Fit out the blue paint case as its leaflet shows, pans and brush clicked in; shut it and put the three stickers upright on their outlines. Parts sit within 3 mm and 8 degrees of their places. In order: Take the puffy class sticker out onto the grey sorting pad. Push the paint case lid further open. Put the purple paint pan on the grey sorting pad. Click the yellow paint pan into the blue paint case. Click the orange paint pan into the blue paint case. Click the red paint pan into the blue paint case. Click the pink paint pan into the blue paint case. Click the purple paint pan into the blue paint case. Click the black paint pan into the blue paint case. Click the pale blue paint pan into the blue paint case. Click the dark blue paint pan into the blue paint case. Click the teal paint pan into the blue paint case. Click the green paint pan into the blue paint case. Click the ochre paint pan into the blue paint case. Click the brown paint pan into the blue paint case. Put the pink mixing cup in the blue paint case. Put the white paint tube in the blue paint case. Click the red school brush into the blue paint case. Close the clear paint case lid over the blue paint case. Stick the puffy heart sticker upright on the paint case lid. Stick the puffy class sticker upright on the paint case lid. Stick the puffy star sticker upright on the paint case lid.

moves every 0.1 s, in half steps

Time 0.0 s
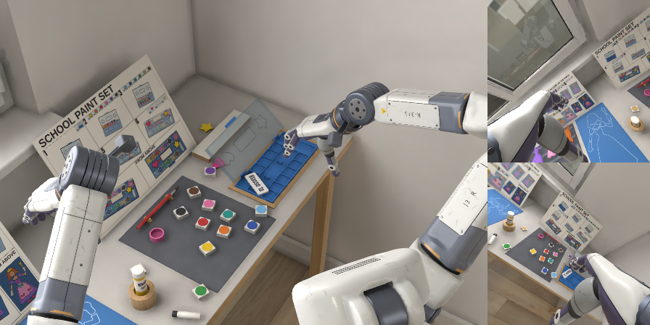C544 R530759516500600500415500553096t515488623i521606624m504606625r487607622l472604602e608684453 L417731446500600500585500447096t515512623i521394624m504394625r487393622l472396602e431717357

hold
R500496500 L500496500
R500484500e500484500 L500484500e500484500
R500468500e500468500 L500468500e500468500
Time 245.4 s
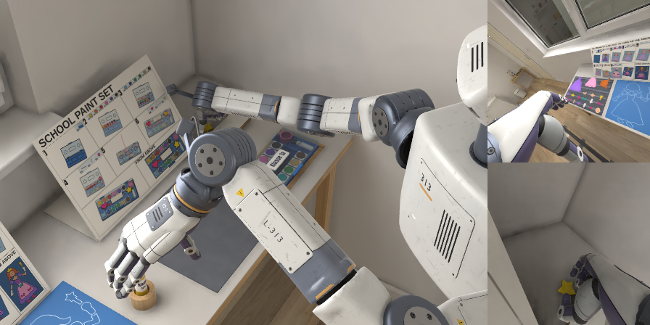C544 R462830629483599504525500597020t516522606i517572607m506544574r490540566l478539559e538768564 L463703402500600500593500538096t515512623i521394624m504394625r487393622l472396602e543689361

R498528500
R496522501
R498516500
R498510500
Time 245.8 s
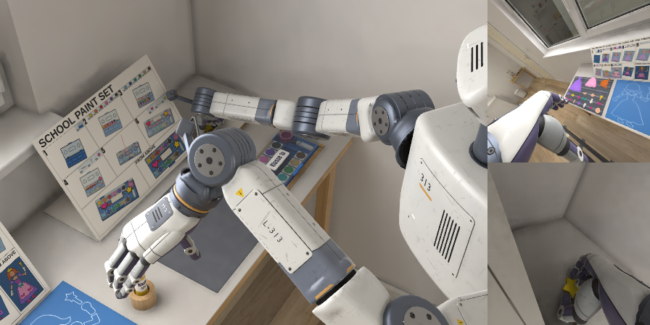C544 R462834629483598504526500597020t516522606i517572607m506544574r490540566l478539559e535768562 L463703402500600500593500538096t515512623i521394624m504394625r487393622l472396602e544689361

hold
R500504500
Rt501499501
hold
Rt501504501i500496501
hold
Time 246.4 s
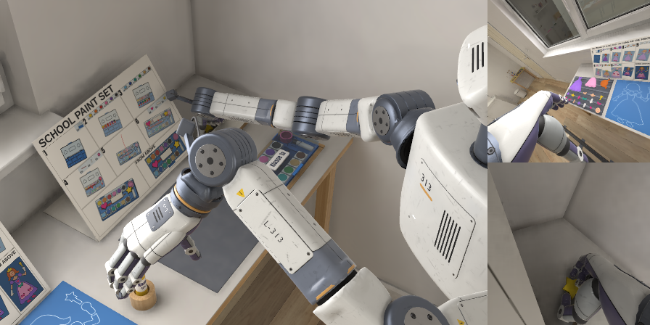C544 R462834629483598504526500597018t517523606i517570608m506544574r490540566l478539559e534768562 L463703401500600500593500538096t515512623i521394624m504394625r487393622l472396602e543689361

Ri501495500
Rt501503500i501495500
Ri501495500
Rt500502500i500495500
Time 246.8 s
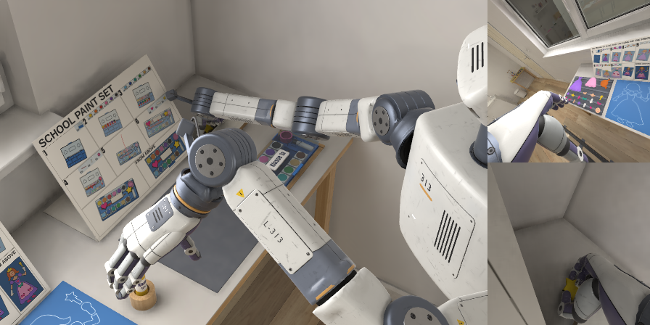C544 R462834629483598505526500597012t518527606i518564608m506543574r490540566l478539559e534768562 L463703401500600500593500538096t515512623i521394624m504394625r487393622l472396602e543689361

Rt500503500i500495500
Rt499500500i500499500
Rt500503499i501497498m500500498r500500499l501500499
Rm500500497r500500497l501500498
Rt500504499i500496498m500500497l501500497
Ri500495498m500500497r500500497
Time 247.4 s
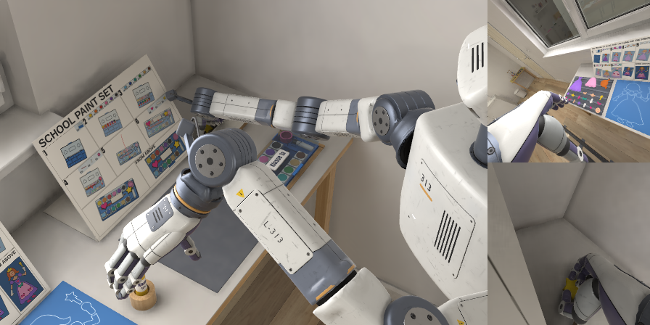C544 R461834629483598505526500597010t517528606i518563608m506544572r490540564l479539557e534768562 L463703401500600500593500538096t515512623i521394624m504394625r487393622l472396602e544689361

Rt500504499i501494498m500500497r500500497l500500498
Rt500504498i501493497m500500497l500500498
hold
Rt500505498i501493497m500500497r500501498l500501498
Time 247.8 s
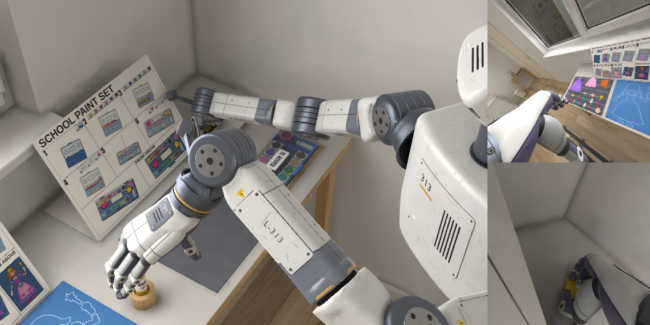C544 R461834629483598505526500597009t518529606i518563608m506544568r490540561l479539555e534768562 L463703401500600500593500538096t515512623i521394624m504394625r487393622l472396602e544689361

Rm500500497r500501497l500501498
R500502500t500504498m500500497l500501498
R500496500i501494498m500501498r499501498l500501498
R502490500t500502499m500501498
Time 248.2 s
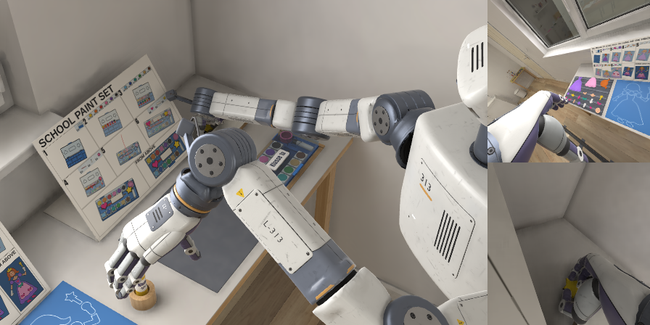C544 R462834629483599504526500597008t518530606i518562608m506544565r490541558l478541552e535768562 L463703402500600500593500538096t515512623i521394624m504394625r487393622l472396602e543689361

R504474499500498500500t500500499i501496498r500501499l500501499
R508464498500494500500t499499500i500498499m500500501r500501500l500500501
R523470493500484500500t499499499m500500503r500500501
R538484488500472500500t499501499i500497499r500500502l501499502e587506534
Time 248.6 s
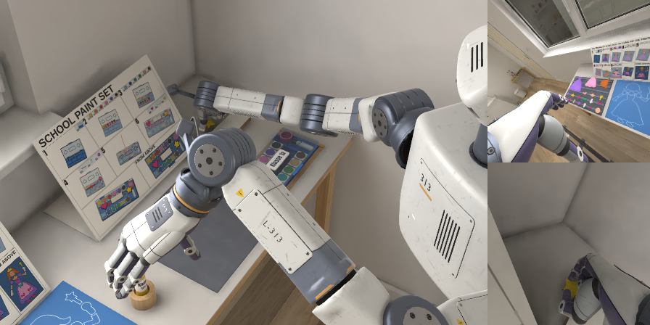C544 R464828628483599504521500598009t517529606i518561607m506544565r490542558l478541552e542769566 L463703402500600500593500538096t515512623i521394624m504394625r487393622l472396602e544689361

R550492483500464500500t500502499m500499502r500500502e603504533
R553494482498462500500t500503499
R553494482498462500500i501496499
R553496482500462500500i501495498m500500499r500500499
